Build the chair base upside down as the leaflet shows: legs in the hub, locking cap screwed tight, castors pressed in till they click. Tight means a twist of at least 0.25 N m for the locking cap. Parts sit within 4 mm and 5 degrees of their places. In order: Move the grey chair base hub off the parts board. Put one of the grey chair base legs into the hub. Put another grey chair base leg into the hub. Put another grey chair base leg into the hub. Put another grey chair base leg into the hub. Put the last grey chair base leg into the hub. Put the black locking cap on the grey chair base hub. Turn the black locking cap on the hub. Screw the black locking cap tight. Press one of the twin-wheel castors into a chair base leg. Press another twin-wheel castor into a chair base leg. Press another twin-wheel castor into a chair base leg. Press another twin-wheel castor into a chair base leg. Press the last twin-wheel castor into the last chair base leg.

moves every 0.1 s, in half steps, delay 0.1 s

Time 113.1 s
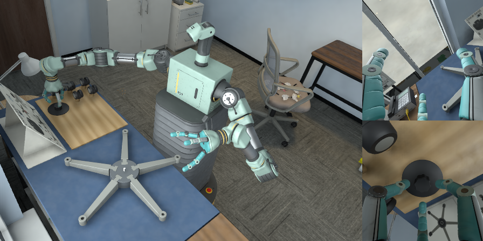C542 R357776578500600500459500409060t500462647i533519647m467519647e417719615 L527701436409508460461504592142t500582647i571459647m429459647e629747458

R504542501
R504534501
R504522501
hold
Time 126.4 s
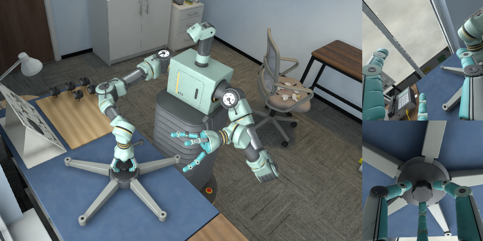C542 R468772467500600501523500403051t500466646i529516646m471517646e440717531 L528701436408508460461504592142t500582647i571459647m429459647e629747458

R499498504498354500500e515546499
R500498502500352500500
R500498502500352500500
R500498502500354500500
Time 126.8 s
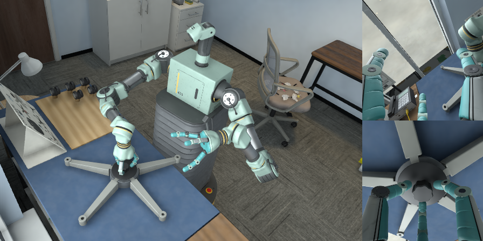C542 R468772467500600500585500447051t500466647i529517647m471517646e441723531 L528701436408508460461504592142t500582647i571459647m429459647e629747458

R501498502498354500500e521542497
R501496502498354500500
R499498504498354500500
R499496504498354500500
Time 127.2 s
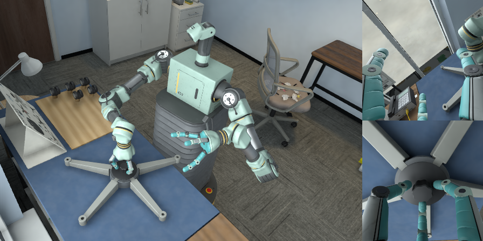C542 R468772467500600500598500522051t500466647i529517647m471517646e444729531 L528701436408508460461504592142t500582647i571459647m429459647e629747458

R499498504500354500500e511516496
R501496502500354500500
R500498502500354500500e505502497
R501498502498352500500e502502499
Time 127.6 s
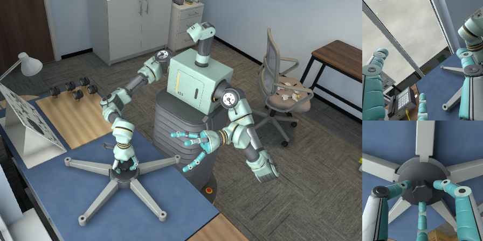C542 R468772467500600501554500584051t500466647i529517647m471517646e445733531 L528701436408508460461504592142t500582647i571459647m429459647e629747458

R499498504498352500500
R499496504498354500500e500500498
R499496504500354500500
R500496502500354500500e505500495
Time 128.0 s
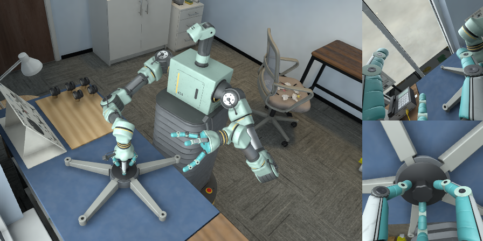C542 R468773467500600500479500598051t500466647i529517647m471517646e446733531 L528701436408508460461504592142t500582647i571459647m429459647e629747458

R501498502500360500500
R500498502500396500500
hold
hold
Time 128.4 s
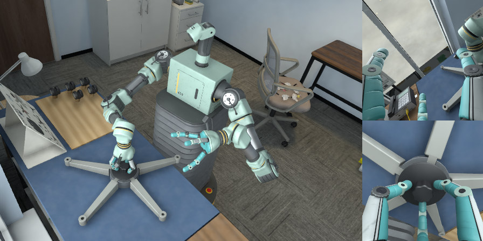C542 R468772467500600500422499563051t500466647i529517647m471517646e446734531 L528701436408508460461504592142t500582647i571459647m429459647e629747457

hold
hold
hold
R501496504t500505500i496498500m503498501
R501496504498504500500t500513500i489494500m510494501
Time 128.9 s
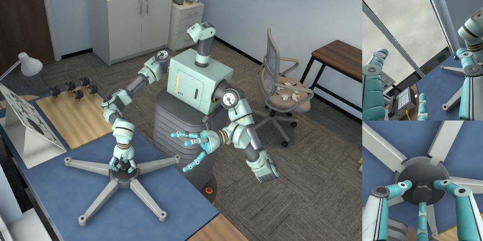C542 R468773467500600501418499557051t500466647i529517647m471517646e447734530 L528701436408508460461504592142t500582647i571459647m429459647e629747458

R501496504498508500500m510494500
R499500504500518500500t500504498i495497498m505497498
R499504504500528500500t500507496i489494495m509495495
R499512504500538500500t500512494i483491491m515491492
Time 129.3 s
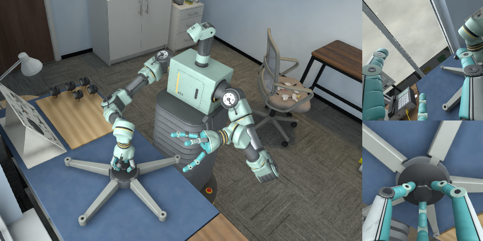C542 R468772467500600500420500560038t500474648i524514648m476514648e446734531 L528701436408508460461504592142t500582647i571459647m429459647e629747458

R499518504500550500500t500513495i483491492m515491493
R499520504500572500500t500513495i482491492m516490493
R501518504500594500500t500515494i480490491m517489492
R501514504500610500500t500516493i478489490m519488490
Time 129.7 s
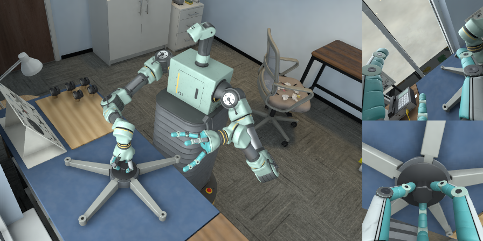C542 R468773467500600500437500578036t500475646i523513646m477513646e445733531 L528701436408507460461504592142t500582647i571459647m429459647e629747458

R501512504502618499500
R501512504502622499500
R501512504502624499500m519487491
R501512504500624500500
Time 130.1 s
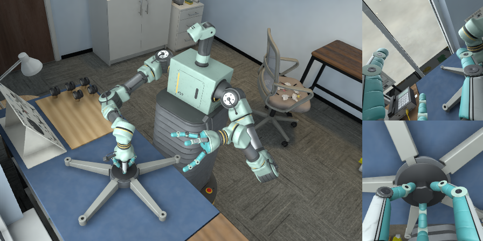C542 R468773467500600500491500600036t500475645i523513646m477514645e443728531 L528701436408508460461504592142t500582647i571459647m429459647e629747458

R501512504500624500500
R501510504500624500500
R501510504500624498500
R501512504500624498500
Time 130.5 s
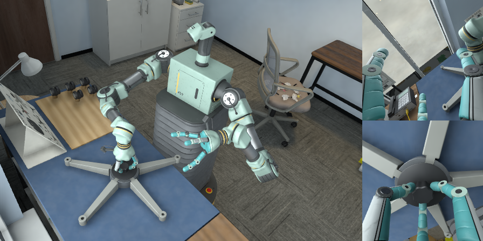C542 R468773467499600500554501584036t500475645i523513646m477514645e441723531 L528701436408507460461504592142t500582647i571459647m429459647e629747458

R501512502500626498500
R501510502502626500500
R501510502502624500500
R501510502502624500500
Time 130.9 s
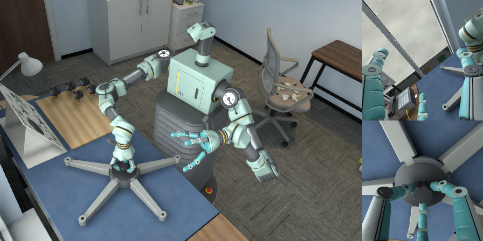C542 R468773467500600500594500534036t500475645i523513646m477514645e439718531 L528701436408507460461504592142t500582647i571459647m429459647e629747458

R501510502500624500500
R501510502500624500500
R501512502500624500500
R501512502500624500500i477490489m518487491
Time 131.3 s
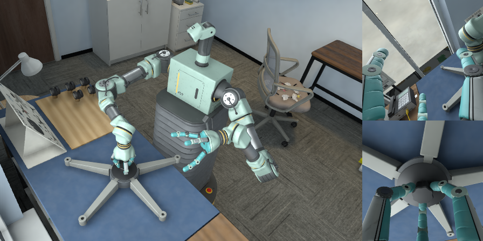C542 R468773467500600500595500469036t500475645i524513646m478513645e439712531 L528701436408507460461504592142t500582647i571459647m429459647e629747458

R500512502500624500500
R500510502500624500500
R500510502500624500500
R500510502500624500500
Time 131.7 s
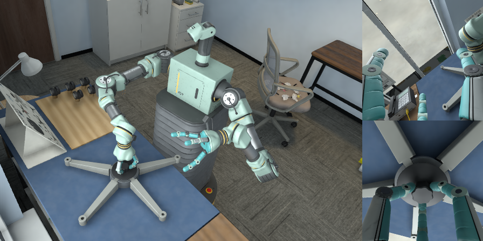C542 R468774467500600500557500418036t500475645i523513645m477513645e439707530 L528701436408507460461504592142t500582647i571459647m429459647e629747458

R500512502500624500500
R499512504500624500500
R497512503500624498500
R497510503500626498500
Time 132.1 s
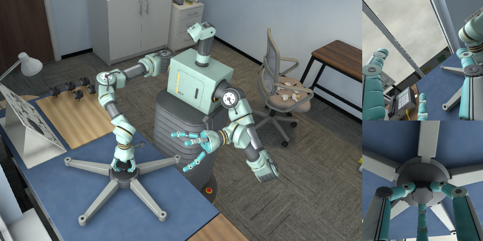C542 R469774467499600500495500400036t500475645i522513645m477512645e439702530 L528701436409507460461504592142t500582647i571459647m429459647e629747458

R497512503500626500500
R497512503502624500500
R499512504502624500500
R499512504500624500500
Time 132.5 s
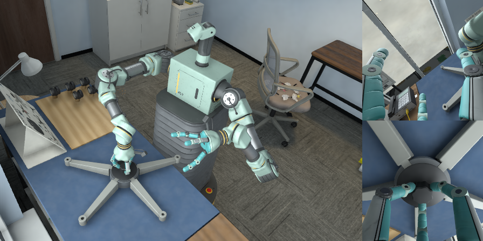C542 R469774467500600500435500424036t500475645i522513645m476512645e440696529 L528701436408507460461504592142t500582647i571459647m429459647e629747458

R499512506500624500500
R499512506500624500500
R499512506500608500500
R499512506502574500500
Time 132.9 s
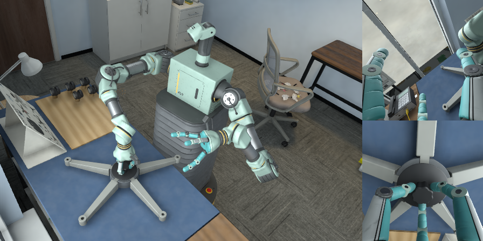C542 R469774467500600500402500480036t500475645i522513645m476512645e442691528 L528701436408507460461504592142t500582647i571459647m429459647e629747457

hold
hold
R499512506500506500500
hold
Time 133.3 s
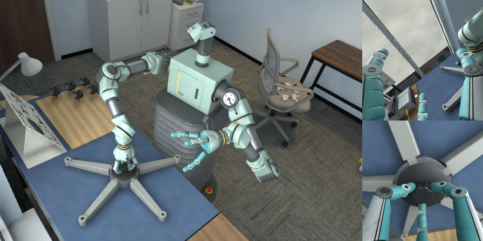C542 R468774467500600500401500511036t500475645i522513645m476512645e443688527 L528701436408507460461504592142t500582647i571459647m429459647e629747457

Ri479490491
hold
R499508506500498500500t500509497i488494496m512494496
R499502506500494500500t500501500i499499500m501499500
R499498506500484500500t500499500i501501500m499500500
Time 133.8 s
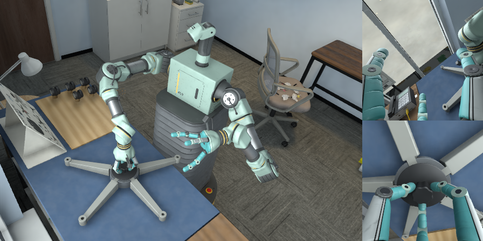C542 R468774467500600500401500512036t500475645i522513645m476513645e443688527 L528701436408507460461504592142t500582647i571459647m429459647e629747457

R499494506500470500500t500498500i502501500m498501500
R501492506500446500500t500497500i503502500m497502500
R501490506500414500500t500497500
R501492504500384500500t500498499
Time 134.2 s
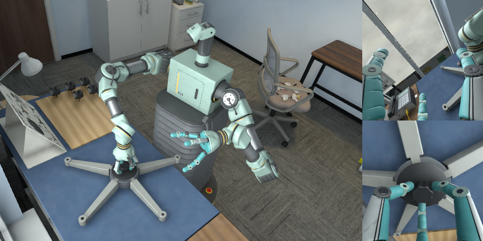C542 R468773467500600500400500494043t500471646i525515646m473514646e443688528 L528701435408508460461504592142t500582647i571459647m429459647e629747457

R501494502500366500500
R500498502500360500500t500498500i502501500m499501500
R500498502500356500500t500497501i502501500m499502500
R499498504500356500500i502501500
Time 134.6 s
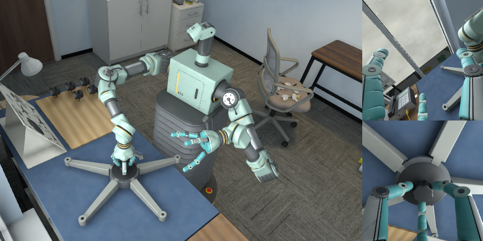C542 R468773467500600500427500431047t500469645i527516646m472515646e441694529 L528701436408508460461504592142t500582647i571459647m429459647e629747458

R500498502500354498500i502501501m499502501
R500496502499354498500
R500498502499354498500
R499498504498356500500
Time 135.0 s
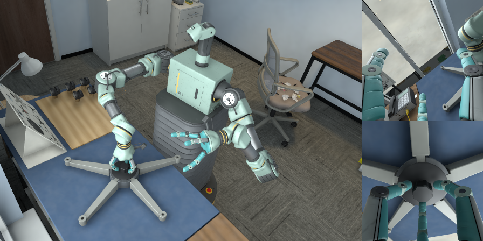C542 R468773467500600500496500400052t500467646i529517647m470517647e439700530 L528701436408508460461504592142t500582647i571459647m429459647e629747458

R499498504498356500500
R501498504500356500500
R501498502500354500500
R500498502500354500500
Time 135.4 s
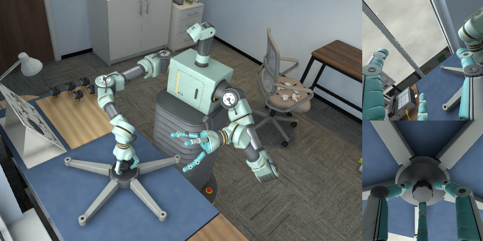C542 R468773467500600500567500426052t500467646i529517647m470517647e438707531 L528701436408508460461504592142t500582647i571459647m429459647e629747458

R500498502498354500500
R500496502498354500500
R499498504498354500500
R501498504500354500500
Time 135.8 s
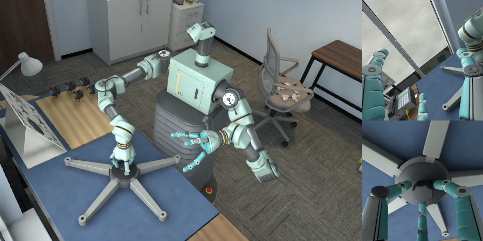C542 R468773467500600500600500494052t500467646i529517647m470517647e439713531 L528701436408508460461504592142t500582647i571459647m429459647e629747458

R501498502500356500500
R501498502500356500500e515546497
R500496502498356500500
R499498504498354500500
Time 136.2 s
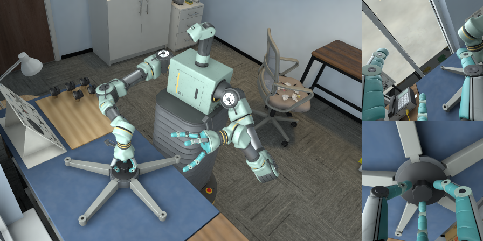C542 R469773467500600500575500566052t500467646i529517647m470517647e440718531 L528701436408508460461504592142t500582647i571459647m429459647e629747458

R499498504498354500500
R499498504500354500500
R500498502500354500500
R500498502500354500500e522542495
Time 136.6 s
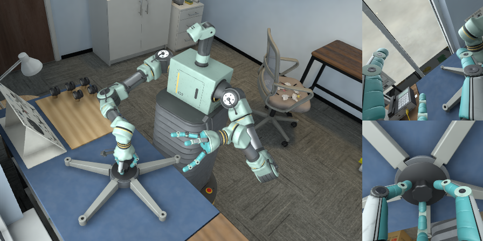C542 R468773467500600500508500600052t500467646i529517647m470517647e441725531 L528701436408508460461504592142t500582647i571459647m429459647e629747458

R500498502498354500500
R499498504498374500500
R499496504498416500500
R499496504500456500500
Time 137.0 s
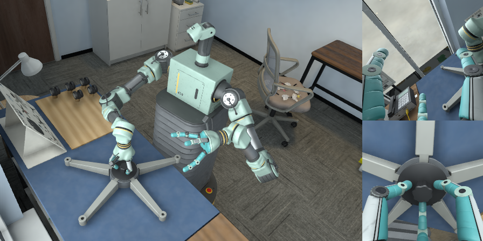C542 R468773467500600500439500579052t500467646i529517647m470517647e444731531 L528701436408508460461504592142t500582647i571459647m429459647e629747458

R501496502
hold
hold
hold
